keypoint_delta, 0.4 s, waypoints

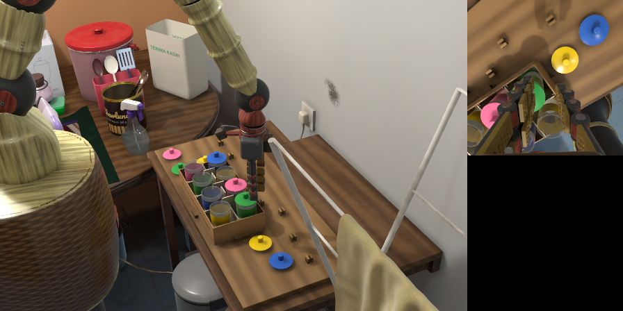R 8 912 1198, -1 100 1, -17 1 -99, 29. Base. Camera 1085, -3 56 83, 100 5 0

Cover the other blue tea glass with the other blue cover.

R559572385500500498500500498 B500500500
